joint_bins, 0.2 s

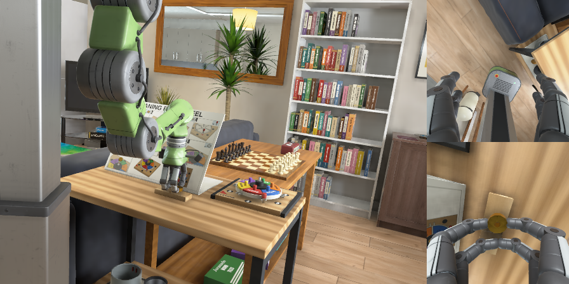R joints 19 -15 40 76 136 125 -46, 428 -314 22, 0 0 -100, -96 28 0, 22, tips 18 -19 131, 18 19 130, -18 6 129, -18 -6 129. L joints 4 -40 87 70 110 159 -142, 409 222 190, 0 1 -100, 37 -93 0, 126, tips 18 74 147, 18 -74 147, -18 -74 147, -18 74 147. Torso joints 767. Base. Camera -670 -316 422, 97 -10 -20, -9 -99 9

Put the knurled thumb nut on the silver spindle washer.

137 126 139 126 120 140 103 14 128 128 128 128 128 128 128 128 128 128 128 128 128 128 128 128 128 128 128 255 128 128 128 128 128 128 128 128 128 128 128 128 128 128 128 128
